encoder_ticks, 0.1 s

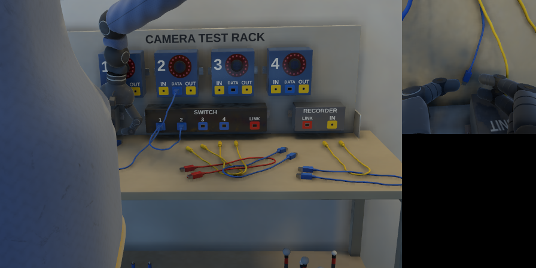R joints 91 19 -115 68 -58 7 60, 976 -90 841, 14 10 -98, 12 99 12, 34, tips 0 -29 158, 15 28 160, -15 27 160. Torso joints 748. Camera -501 -284 1294, 95 -5 -30, -6 -100 -3
3087,2260,742,2822,1390,2129,2728,34,0,-29,158,15,28,160,-15,27,160,748

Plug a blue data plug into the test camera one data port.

3084,2261,742,2824,1392,2125,2729,34,0,-28,158,15,28,160,-15,27,160,748
